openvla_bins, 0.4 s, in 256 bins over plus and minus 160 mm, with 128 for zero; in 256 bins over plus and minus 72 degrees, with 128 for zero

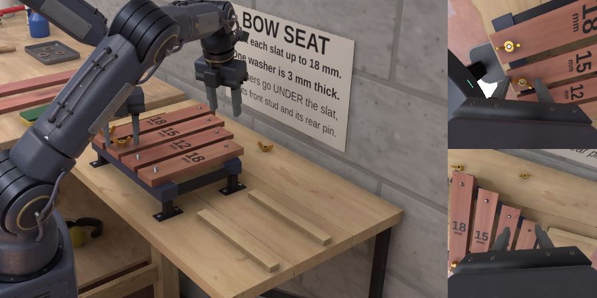R 3 -95 1437, 10 81 57, 84 24 -48, 53. L -234 -21 1441, 1 89 45, 97 -11 21, 53. Base. Camera 735, -1 -89 -45

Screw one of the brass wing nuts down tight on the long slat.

128 128 128 128 128 128 123 128 128 128 127 46 87 49 128 128 128
